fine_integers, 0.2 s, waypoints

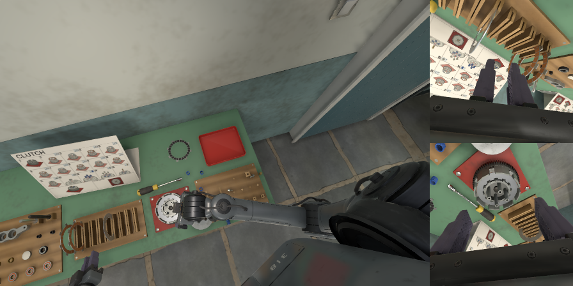R 306 45 981, 21 26 -94, -70 71 5, 94. L 394 417 923, 71 -12 -70, -4 98 -20, 22. Base. Head -39 69. Camera 203 -35 1774, 28 -23 -93, -64 -77 0
30638,4508,98145,-10676,26258,2441,9400,39353,41730,92325,-1405,23464,-2205,2202,0,0,0,-6888,12000

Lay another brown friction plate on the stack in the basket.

30646,4534,98122,-10642,26305,2379,9400,42115,46868,92409,1932,23622,-1914,2202,-9,-41,3,-6888,12000
